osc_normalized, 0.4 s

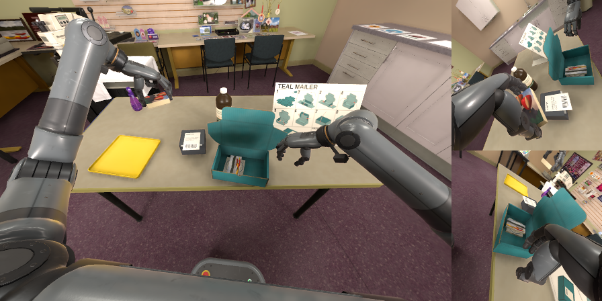R 490 -192 871, 1 0 -100, 46 89 0, 42, tips 17 18 123, 26 76 124, 6 76 125, -15 76 121. L 611 310 1017, 2 -2 -100, -61 80 -3, 76, tips 16 0 124, 28 -92 125, 6 -93 124, -14 -43 56. Base. Head 6 49. Camera 128 8 1309, 66 6 -75, 10 -100 0

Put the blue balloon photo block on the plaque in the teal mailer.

[0.000, 0.000, 0.000, 0.000, 0.000, 0.000, 0.13, 0.000, 0.000, 0.000, 0.000, 0.000, 0.000, 0.000, 0.000, 0.000, 0.000, 0.000, 0.000, -0.120, -0.584, -0.002, 0.015, 0.001, -0.360, -0.28, 0.000, 0.000, 0.000, 0.000, 0.000, 0.000, 0.000, 0.000, 0.000, 0.000, 0.000, 0.000, 0.000, 0.000, 0.000, 0.000, 0.000]
